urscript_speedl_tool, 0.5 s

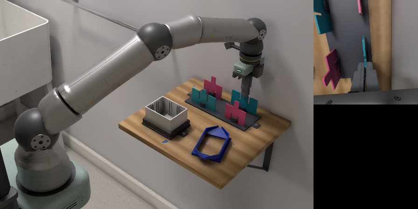R 293 818 1235, 0 100 -1, 68 0 73, 2. Base. Camera 899, 0 57 82, 100 0 0

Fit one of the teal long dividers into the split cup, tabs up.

speedl(in_tool([0.064, -0.098, -0.153, 0.00, 0.00, 0.00]), a=5)
rq_move(255)
set_base([0.000, 0.000, 0.000])
